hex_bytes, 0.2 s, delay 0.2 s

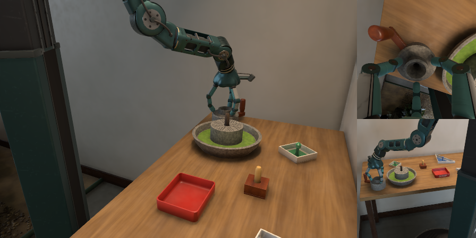R 178 329 947, 0 100 0, -55 0 -84, 72, tips 0 -43 152, 38 22 152, -40 23 152. Base. Camera 399, -1 37 93, 100 1 0

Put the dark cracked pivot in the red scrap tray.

86D8EA64D800800800B098008558017B27D18038547D0803800800800
